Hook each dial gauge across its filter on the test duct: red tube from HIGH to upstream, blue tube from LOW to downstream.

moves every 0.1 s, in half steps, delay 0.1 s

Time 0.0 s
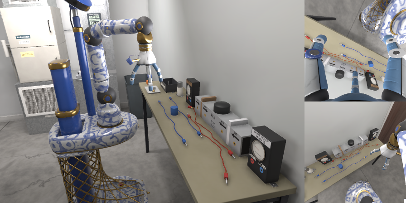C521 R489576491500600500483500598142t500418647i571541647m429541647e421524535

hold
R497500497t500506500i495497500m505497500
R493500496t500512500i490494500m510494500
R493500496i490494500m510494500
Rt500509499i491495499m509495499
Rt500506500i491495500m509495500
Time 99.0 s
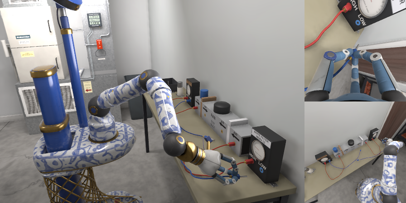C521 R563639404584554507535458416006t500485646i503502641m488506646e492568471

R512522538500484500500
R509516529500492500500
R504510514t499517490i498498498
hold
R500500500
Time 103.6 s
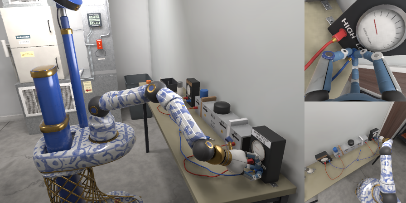C521 R590645417587547516539456419012t500482645i505502640m485509646e498581471

R471498493t500501500
R473500494t500500501i506504503m499501500
R483502495t500499501i508506505
Rt500498501i509506505m499502501
Ri507505504m499502501
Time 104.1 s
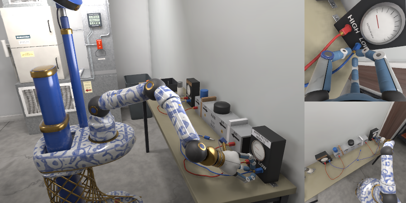C521 R583645415587547516539455419021t500480646i513507644m482509646e497578471

hold
Rt500499500i503502501
Rt500499500m499500500
hold
hold
R483486504500502500500
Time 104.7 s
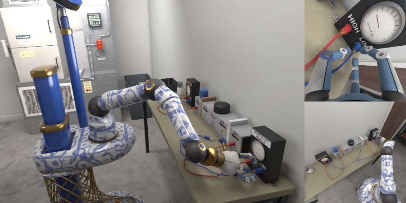C521 R583645415587547516539456419028t500478646i519511647m481511647e497578471

R468472509500504500500
R455464529500512500500
R449468557500522503500e485418583
R451476588500530503500e479412610
R459486608500534503500e467416621
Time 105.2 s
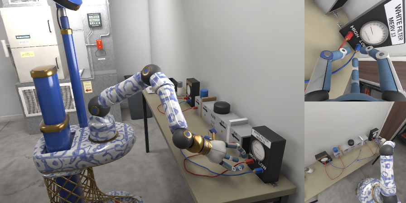C521 R573637424588547505528455415028t500478646i519511647m481511647e494565481

R464496618502536504500e457426623
R467500621502536504500e450440622
R468502619500536506500e446454623
R468502619502538507500e443470629
R467500621502538504500e438488638
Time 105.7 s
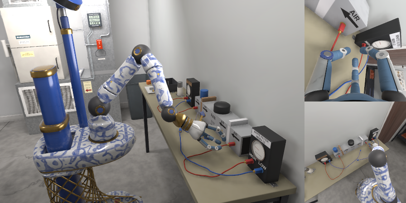C521 R563636455583550476500457410028t500478646i519511647m481511647e483547514

R468502619502538504500e434510648
R471506619502538504500e429538660
R474510619500538503500e424570668
R479518616501536501500e425598661
R487526607501532501500
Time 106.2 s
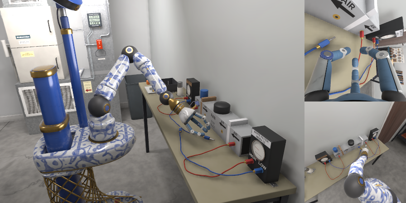C521 R555639486568554450471458414028t500478646i519511647m481511647e464552554

R493530585500524500500
R496530561500514500500
R499524540500506500500
R500520527500502500500
R501512514
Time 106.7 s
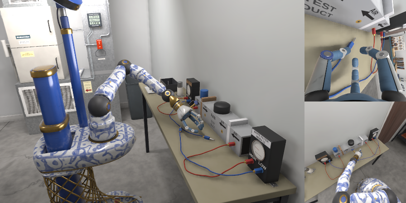C521 R553646503560554441458458419028t500478646i519511647m481511647e452575577

hold
hold
R500498500
hold
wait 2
R509504490500496500500
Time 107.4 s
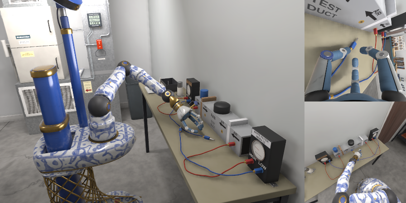C521 R553647504560554441458458419028t500478646i519511647m481511647e452577578

R520506480500492500500
R526508475501490501500
R524510476501488501500
R522514479500490500500
R515516484500492500500
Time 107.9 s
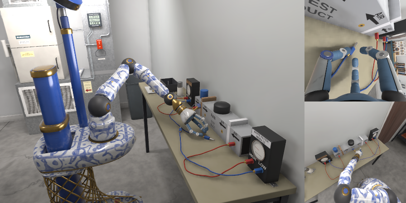C521 R558649499564555446465458416028t500478646i519511647m481511647e459572572

R508516491
R504516496
R504514498
R504512498
R501506499
